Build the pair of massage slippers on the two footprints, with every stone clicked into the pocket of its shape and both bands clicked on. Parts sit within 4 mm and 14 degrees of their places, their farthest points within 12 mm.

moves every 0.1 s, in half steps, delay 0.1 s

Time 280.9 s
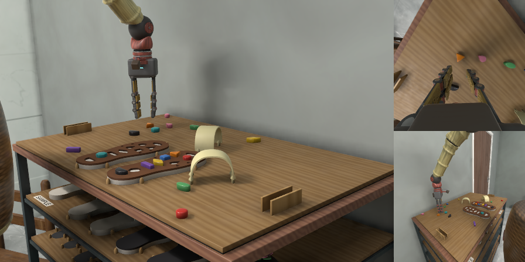C514 R451571633500600499600500490038e397435569

R507506532
R505500513
hold
hold
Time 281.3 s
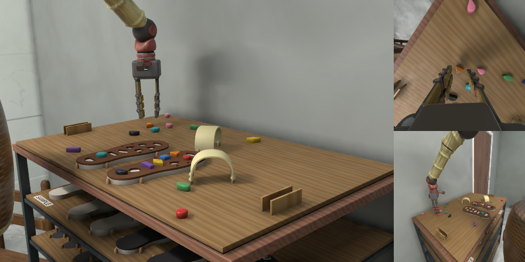C514 R453572640500600499600500492038e399441574

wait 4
R500496496
hold
hold
hold
R502512496500496500500
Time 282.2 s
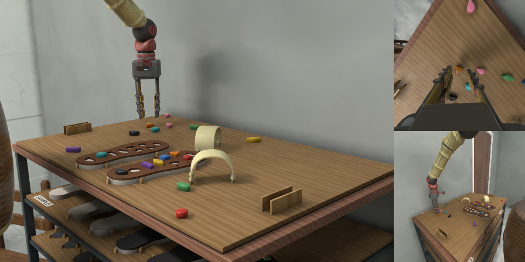C514 R453573640500600500600500492038e399441574

R502526496500494500481
R501532494
R502522496
R500512496
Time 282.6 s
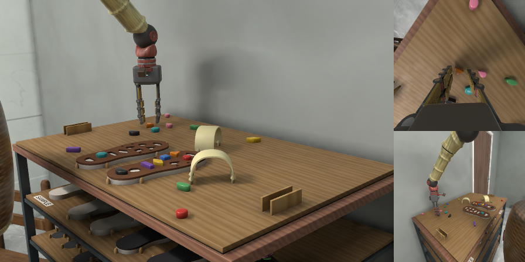C514 R453578640500600500600500495038e400444575

hold
hold
R499494497500500500486
hold
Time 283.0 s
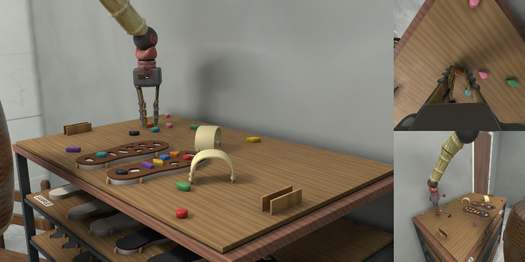C514 R453579640500600500600500495024e400445575

R501492498
R499474497502498501500
R500452491502496501500
R504446460500488500500
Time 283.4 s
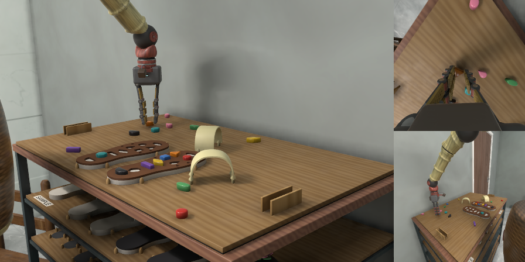C514 R453576640500600500600500496024e400444575

R510454425500478500500
R512466401500474500500
R515472396500472500500
R512482393497472501500
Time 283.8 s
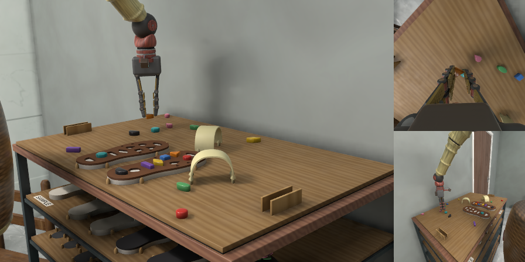C514 R455568625500600501599500510024e399433566

R512486393497472501500
R513490391498472499500
R513492391498472499500
R513498391498474499500
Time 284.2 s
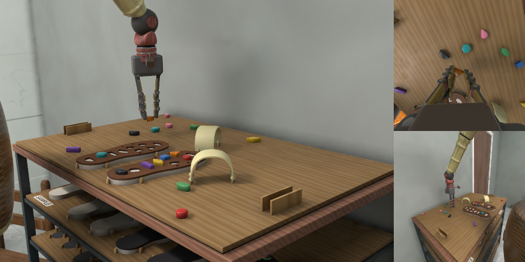C514 R458566603500600501595500530024e399425554

R513502391497474501500
R512508393497472501500
R511510394498472499500
R512514397498474499500
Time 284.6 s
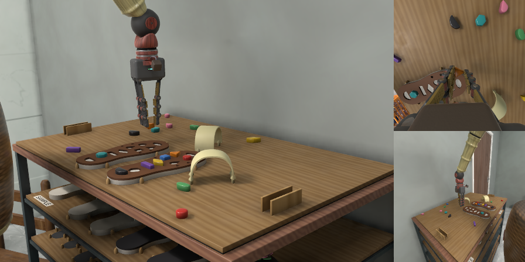C514 R460567581500600500587500549024e400421544

R511514403500476500500
R507518421500480500500
R504518442498484499500
R502512468498490499500
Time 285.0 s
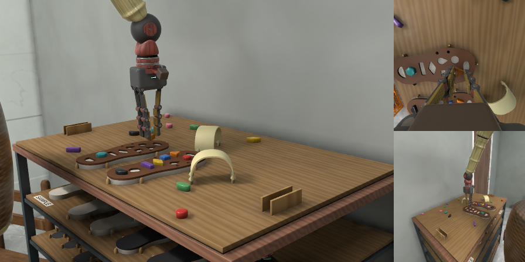C514 R462571563499600501579500562024e403421534

R500504487
R497500496498498499500
hold
hold
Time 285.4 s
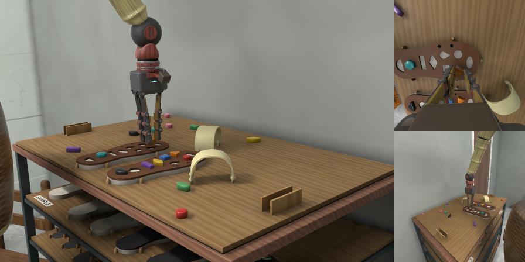C514 R463573560500600500576500565024e404421533

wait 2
R497496501
R495496502
R495496502
hold
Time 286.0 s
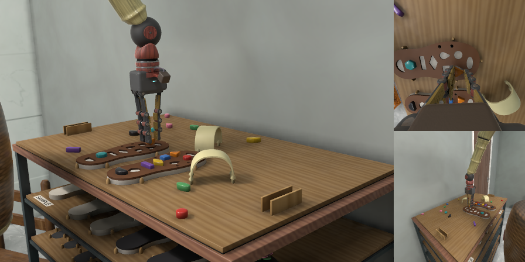C514 R463573560500600500576500565024e404421533

hold
R498502499
R498508499
R498512499
R498512499
